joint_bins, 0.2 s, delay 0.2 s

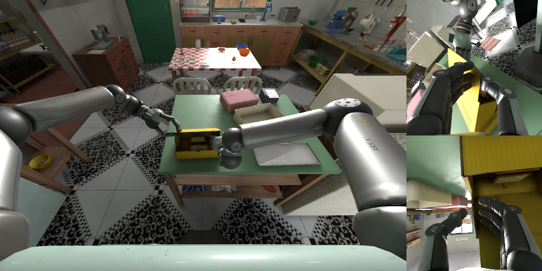R joints 87 26 -110 120 -71 -70 89, 578 -83 134, 84 4 -54, -4 100 1, 22, tips 0 -22 145, 23 17 147, 0 17 146, -23 20 146. L joints 91 45 -106 78 -44 67 82, 548 120 214, -33 -86 -40, -60 51 -61, 3, tips 0 12 145, 23 -9 146, 0 -10 146, -23 -10 147. Torso joints 717. Base. Head 0 49. Camera 134 0 661, 66 0 -75, 0 -100 0

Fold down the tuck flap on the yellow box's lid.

155 126 105 145 152 137 132 112 128 125 128 128 131 128 128 131 128 128 131 128 128 127 128 128 129 127 130 0 128 128 128 128 128 128 128 128 128 128 128 128 128 128 128 128 128 128
